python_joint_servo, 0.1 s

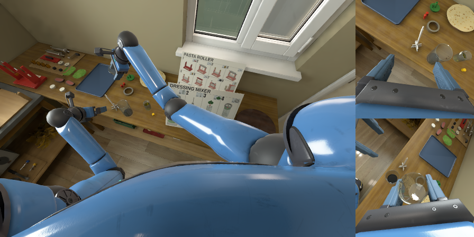R joints -29 53 71 22 -91 109, 662 198 326, 27 57 -78, 89 16 42, 52. L joints 27 10 121 21 -95 155, 548 363 195, 64 -8 -77, -12 -99 0, 94. Torso joints 635. Base. Camera 93 -13 782, 45 -10 -89, -22 -98 0
right.servo_j([-0.500, 0.930, 1.240, 0.381, -1.593, 1.899])
right.gripper.move(0.052)
left.servo_j([0.467, 0.174, 2.103, 0.369, -1.661, 2.705])
left.gripper.move(0.094)
torso.move(0.635)
base.move(0.000, 0.000, 0.000)

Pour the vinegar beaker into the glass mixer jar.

right.servo_j([-0.432, 0.821, 1.503, 0.380, -1.701, 2.020])
right.gripper.move(0.041)
